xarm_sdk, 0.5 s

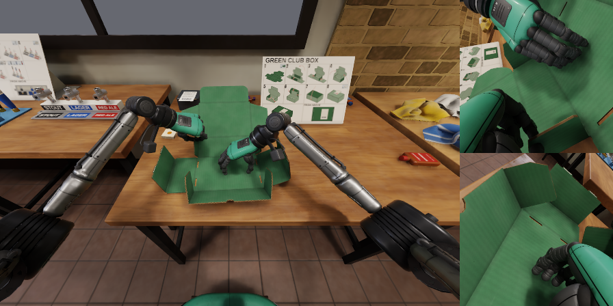R 520 -27 17, 1 1 -100, 1 100 1, 67, tips 15 6 124, 22 87 126, 4 88 125, -13 88 121, -28 90 109. L 621 124 75, 47 3 -88, -7 100 0, 0, tips 18 -38 106, 19 -51 109, 6 -44 65, -9 -41 58, -21 -40 53. Base. Head 0 32. Camera 179 -1 440, 71 0 -70, 0 -100 0
right.set_servo_cartesian([520.5, -26.6, 17.0, 179.4, 0.5, 179.1])
right.set_gripper_position(590)
right.move_thumb(14.7, 6.2, 124.0)
right.move_index(21.9, 87.4, 125.8)
right.move_middle(4.4, 88.4, 125.2)
right.move_ring(-12.6, 87.8, 121.5)
right.move_little(-27.7, 89.8, 109.0)
left.set_servo_cartesian([621.2, 123.9, 74.9, 179.9, 28.0, -176.0])
left.set_gripper_position(0)
left.move_thumb(18.1, -37.5, 106.3)
left.move_index(19.0, -51.2, 108.7)
left.move_middle(6.4, -43.9, 65.4)
left.move_ring(-9.5, -40.8, 57.9)
left.move_little(-21.2, -40.1, 53.0)
base.move(0.0, 0.0, 0.0)
head.move(-0.1, 32.3)

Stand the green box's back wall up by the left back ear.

right.set_servo_cartesian([521.2, -27.9, -1.3, 180.1, 0.0, 178.7])
right.set_gripper_position(569)
right.move_thumb(14.9, 9.6, 124.6)
right.move_index(19.9, 90.4, 125.3)
right.move_middle(3.4, 88.9, 126.7)
right.move_ring(-12.6, 87.6, 121.5)
right.move_little(-27.7, 90.5, 108.6)
left.set_servo_cartesian([570.7, 122.1, 60.3, 179.7, 38.3, -175.9])
left.move_thumb(19.9, -52.4, 96.2)
left.move_index(22.5, -35.4, 96.2)
left.move_middle(6.4, -44.9, 62.8)
left.move_ring(-10.5, -42.0, 56.2)
left.move_little(-21.2, -41.2, 51.4)
base.move(0.0, -0.1, 0.0)
